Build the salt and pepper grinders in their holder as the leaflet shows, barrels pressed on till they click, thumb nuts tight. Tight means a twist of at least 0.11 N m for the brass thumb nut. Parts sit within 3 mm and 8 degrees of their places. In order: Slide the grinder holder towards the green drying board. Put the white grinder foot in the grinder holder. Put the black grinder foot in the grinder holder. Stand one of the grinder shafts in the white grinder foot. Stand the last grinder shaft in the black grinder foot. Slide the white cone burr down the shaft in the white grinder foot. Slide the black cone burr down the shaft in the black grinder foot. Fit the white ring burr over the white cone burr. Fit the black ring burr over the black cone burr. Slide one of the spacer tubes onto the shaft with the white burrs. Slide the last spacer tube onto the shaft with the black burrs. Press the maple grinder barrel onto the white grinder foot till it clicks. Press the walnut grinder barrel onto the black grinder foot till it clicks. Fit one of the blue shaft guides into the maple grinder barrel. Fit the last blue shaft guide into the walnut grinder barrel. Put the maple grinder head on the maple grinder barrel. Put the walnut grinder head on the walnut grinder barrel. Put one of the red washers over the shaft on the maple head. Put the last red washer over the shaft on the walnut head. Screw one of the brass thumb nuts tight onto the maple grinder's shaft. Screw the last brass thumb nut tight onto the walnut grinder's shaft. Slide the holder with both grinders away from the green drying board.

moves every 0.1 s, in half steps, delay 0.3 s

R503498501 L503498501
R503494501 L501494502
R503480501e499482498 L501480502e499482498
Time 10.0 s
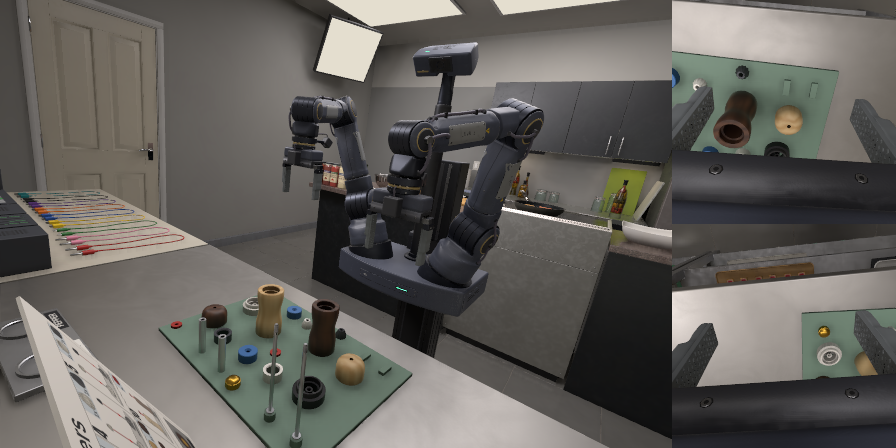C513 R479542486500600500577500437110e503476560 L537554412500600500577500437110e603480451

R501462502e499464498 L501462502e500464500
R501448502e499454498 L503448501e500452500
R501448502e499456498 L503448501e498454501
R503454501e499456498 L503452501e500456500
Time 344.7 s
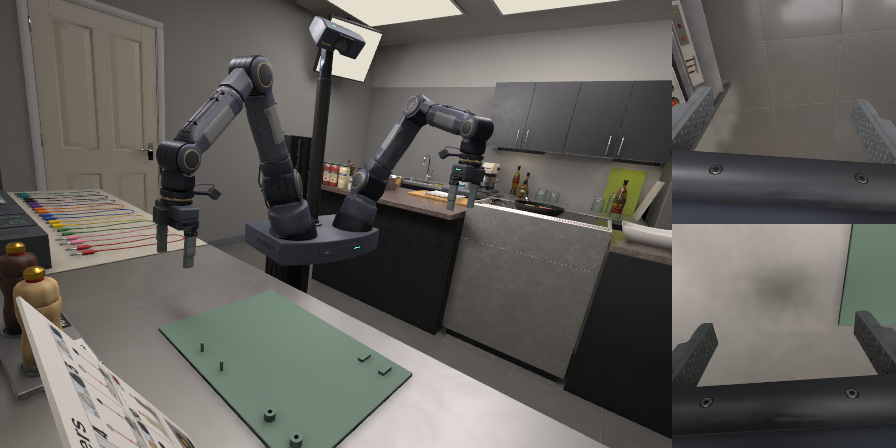C513 R417576432498600497579500439110e441465487 L600540499500600500575500566110e573466570

hold
hold
hold
hold
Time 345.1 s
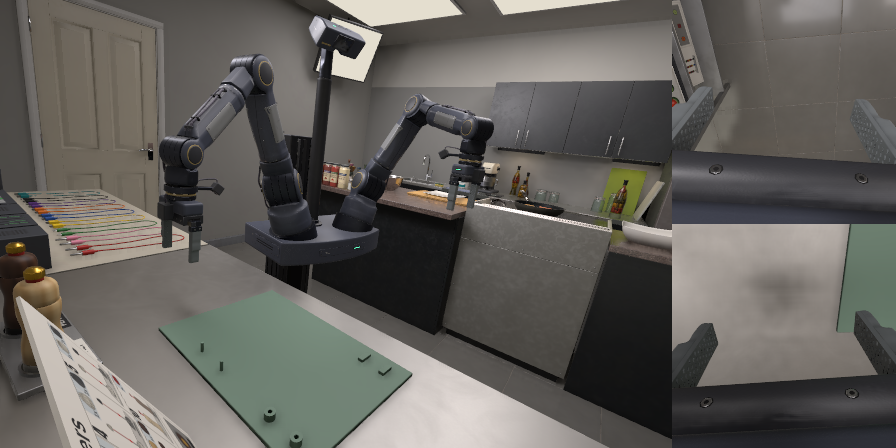C513 R418575433498600498580500439110e441464489 L600540498500600500575500566110e573466570

hold
hold
hold
hold
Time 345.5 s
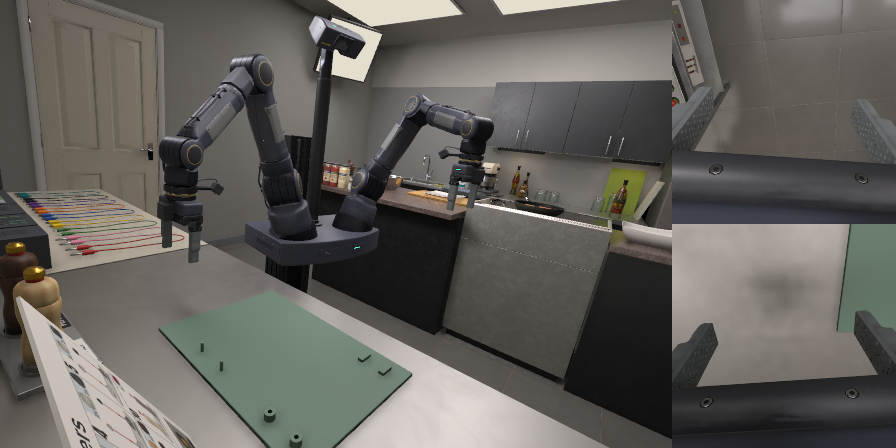C513 R418575433499600498579500439110e441464488 L600540498500600500575500566110e573466570

hold
hold
hold
hold
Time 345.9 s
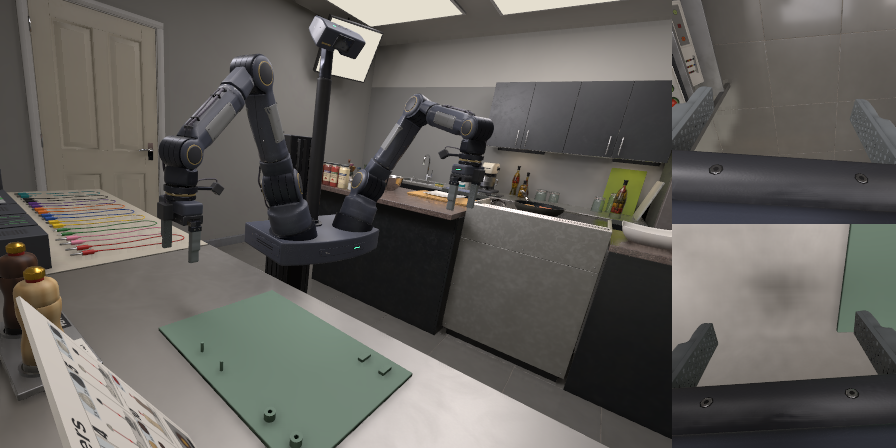C513 R418575433499600498579500439110e441464488 L600540498500600500575500566110e573466570

done
